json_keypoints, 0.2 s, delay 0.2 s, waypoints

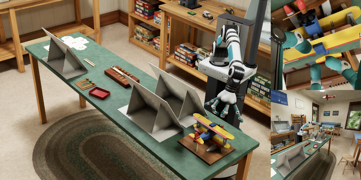R 660 407 181, 36 -4 -93, 93 12 35, 31, tips 0 -24 132, 112 -36 130, 14 19 132, -13 18 132, -110 -36 132. Base. Camera 2188 1247 1395, -60 -59 -53, -70 71 0
{"arm": {"points": [617.0, 412.2, 293.3, 636.4, 404.2, 172.4, 683.4, 410.5, 190.2], "thumb": [0.0, -23.8, 132.5], "index": [111.7, -36.4, 130.3], "middle": [14.0, 18.7, 132.5], "ring": [-13.4, 18.3, 132.2], "little": [-110.2, -35.5, 131.7]}, "base": [0.0, 0.0, 0.000]}

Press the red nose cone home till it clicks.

{"arm": {"points": [628.6, 409.8, 294.1, 636.2, 408.3, 171.7, 685.1, 403.1, 185.4], "thumb": [0.0, -24.4, 131.9], "index": [113.6, -37.1, 128.3], "middle": [14.0, 18.8, 132.4], "ring": [-14.1, 18.9, 131.9], "little": [-113.6, -36.6, 128.2]}, "base": [0.9, -0.1, 0.000]}
